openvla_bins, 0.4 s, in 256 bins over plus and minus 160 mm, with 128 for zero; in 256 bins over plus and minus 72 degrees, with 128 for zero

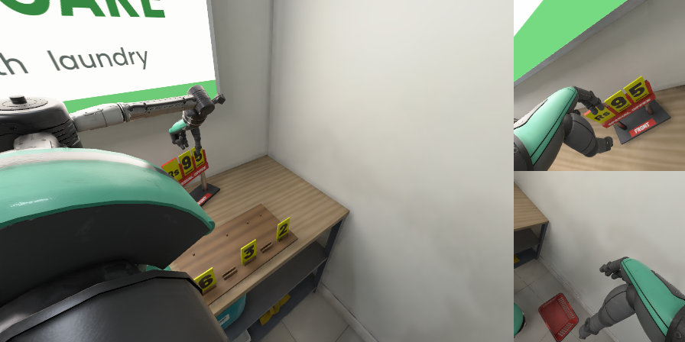R 379 167 -49, 0 81 58, 62 -46 64, 96, tips 15 -12 123, 21 106 124, 4 106 125, -13 107 122, -28 104 102. L -238 -84 716, -2 78 63, 86 34 -39, 50, tips 15 -15 124, 24 -79 126, 6 -79 126, -10 -40 66, -22 -40 59. Base. Head 48 36. Camera 686, 0 -81 -59

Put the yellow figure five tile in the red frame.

128 128 128 128 128 128 255 128 128 128 128 128 128 128 128 128 128 128 128 128 128 128 129 130 126 128 128 128 132 128 128 128 128 128 128 128 128 128 128 128 128 128 128 128 128 128 128 128 128
